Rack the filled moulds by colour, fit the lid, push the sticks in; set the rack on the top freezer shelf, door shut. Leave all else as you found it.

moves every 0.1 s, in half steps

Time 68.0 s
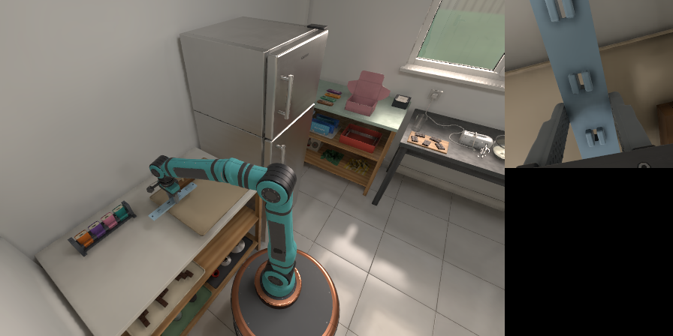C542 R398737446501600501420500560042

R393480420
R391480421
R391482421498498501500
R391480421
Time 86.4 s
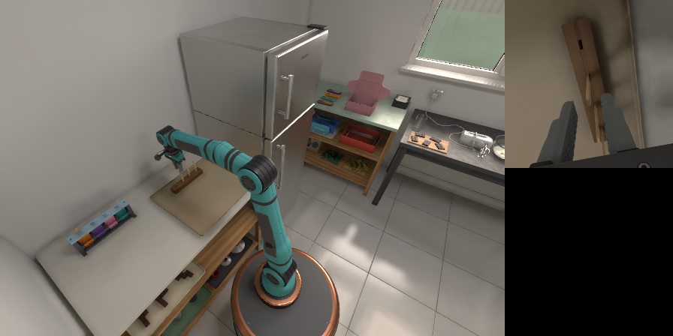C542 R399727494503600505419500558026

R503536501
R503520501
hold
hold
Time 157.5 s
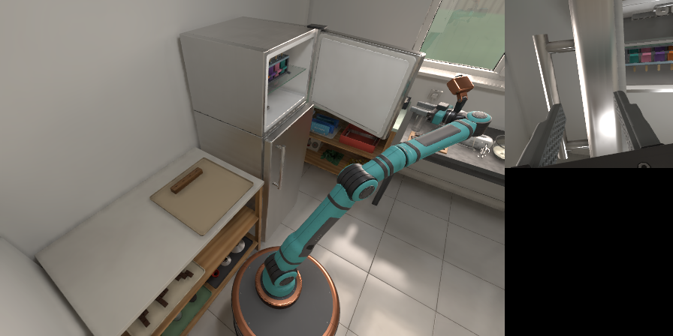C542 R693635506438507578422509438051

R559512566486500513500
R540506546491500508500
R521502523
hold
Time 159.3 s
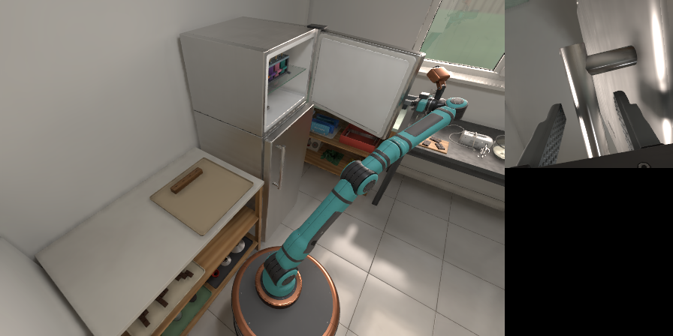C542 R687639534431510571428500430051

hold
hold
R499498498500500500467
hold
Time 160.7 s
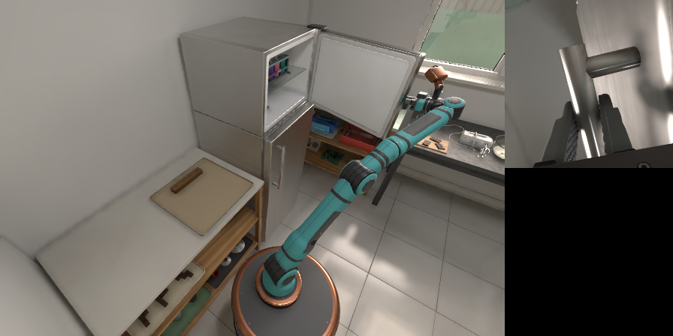C542 R686639535431511571428500430022

R469498470500504500500
R439498446500506500500
R413498427500508500500
R394498418500508500500
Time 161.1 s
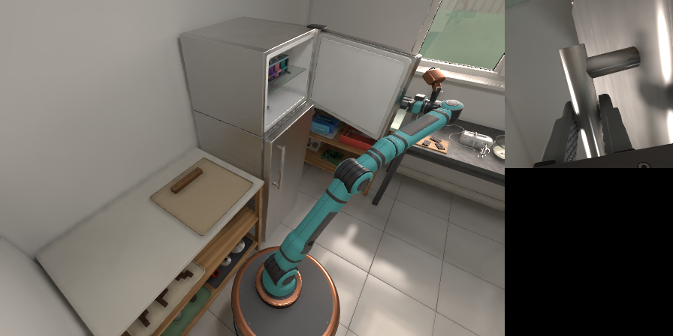C542 R679639528433510574426500433022

R385498417500508500500
R380496421500508500500
R378496427499508498500
R374496433497506499500
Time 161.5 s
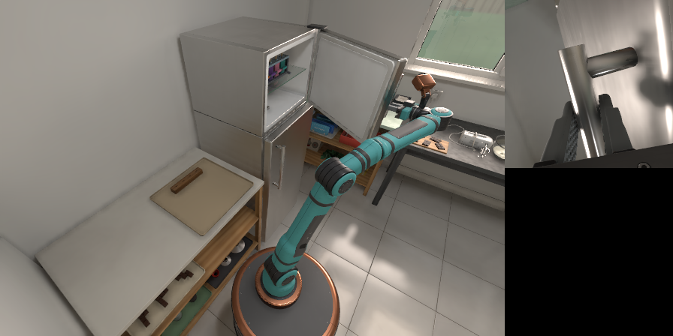C542 R660639515438510578422500438022

R371496439499506498500
R369496446500506500500
R367496451500508500500
R365496457500508500500
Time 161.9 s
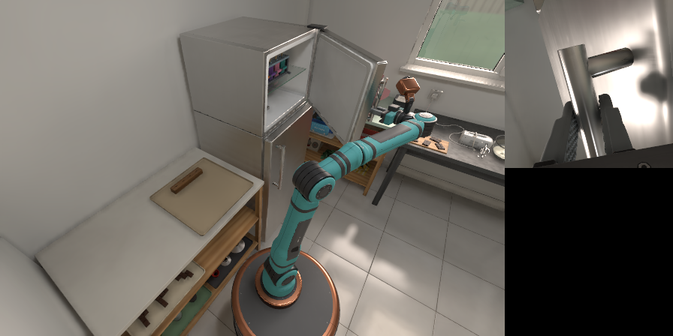C542 R639639506442510581419500441022

R364496464500508500500
R362496469500508500500
R361496476500508500500
R361496482500508500500
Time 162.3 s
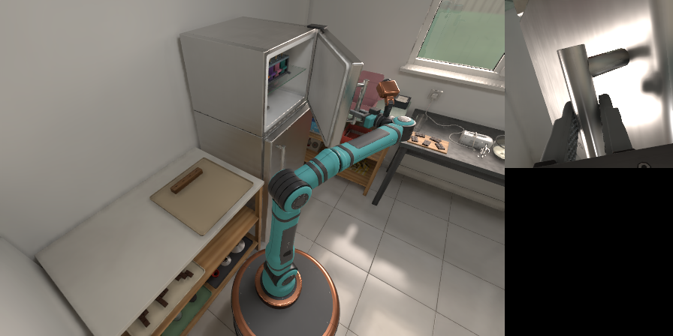C542 R617639501446510584416500446022

R360496489500508500500
R361496496500508500500
R358496501500508500500
R359498507500508500500
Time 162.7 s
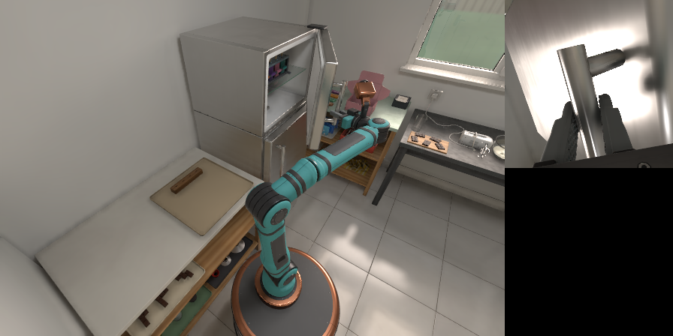C542 R594639500451511587413500451022

R361498513500508500500
R363498521500508500500
R367498526500508500500
R369498531500506500500
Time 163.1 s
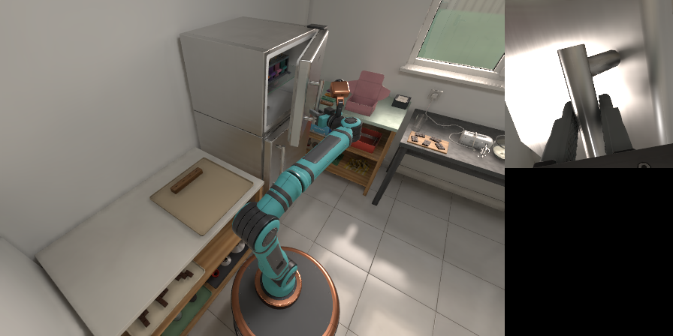C542 R570639504456511589410500456022

R376498535501506502500
R387498536501506502500
R402498534501506502500
R423498527500504500500
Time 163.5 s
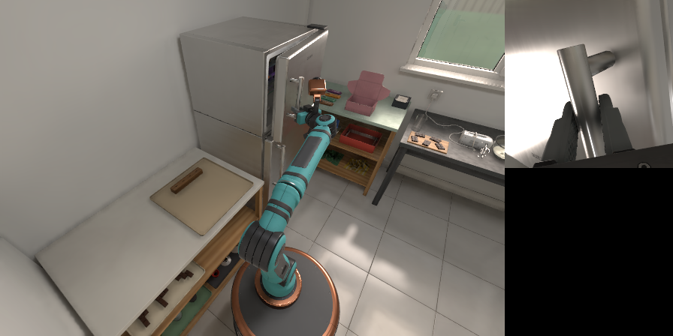C542 R551639510461511591408500460022

R442498521500502500505
R458498514500502500500
R471498508
hold
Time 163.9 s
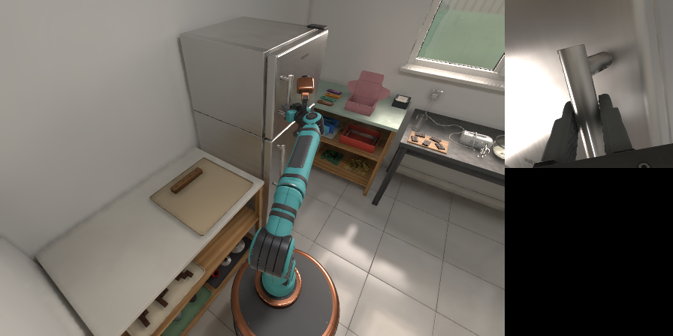C542 R542639514462511592407500462022

R491496500
hold
hold
hold
hold
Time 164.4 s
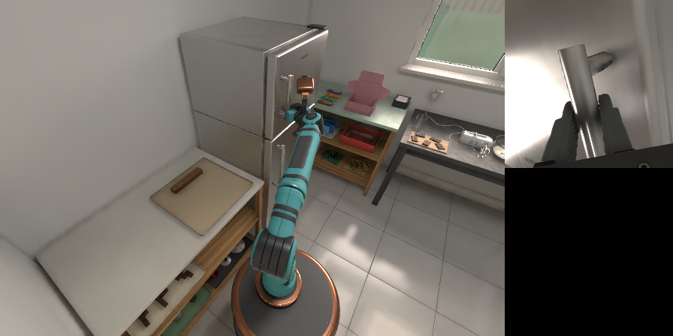C542 R542639514463511592407500463022

R493496499500500500534
hold
hold
R500498500
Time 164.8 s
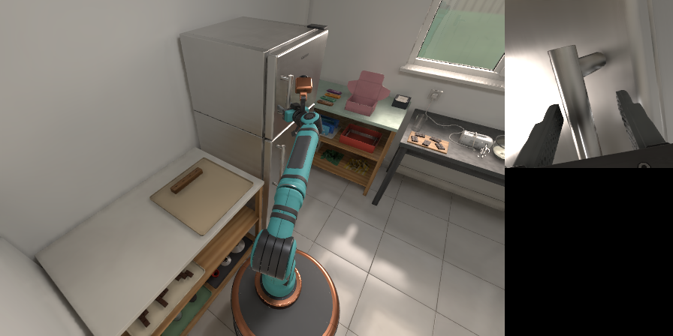C542 R540639514463511592407500462056

hold
hold
R506498493
R512498482
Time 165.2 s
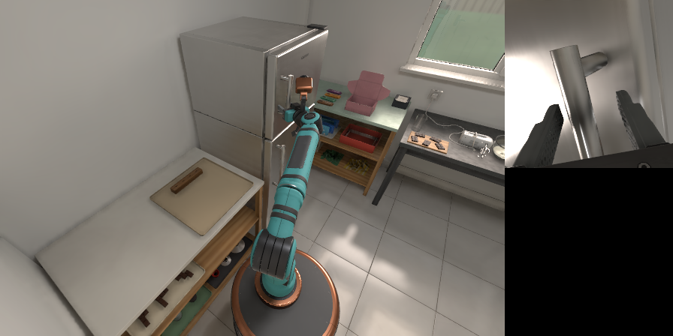C542 R541639514463511592407500462056

R518496466
R524492450
R528490435
R534490424500498500500
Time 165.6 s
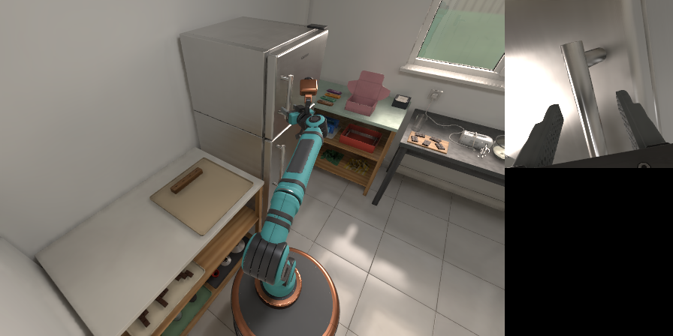C542 R545638506463511592407500462056

R539490411
R543488400
R544486396
R542486401
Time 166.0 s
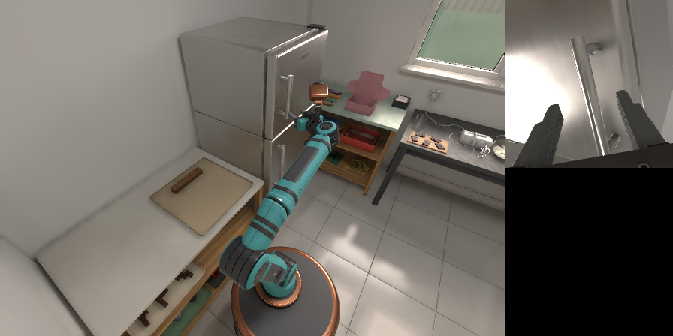C542 R551636490462510592408500462056

R536490417
R528492440
R518496461
R512498482
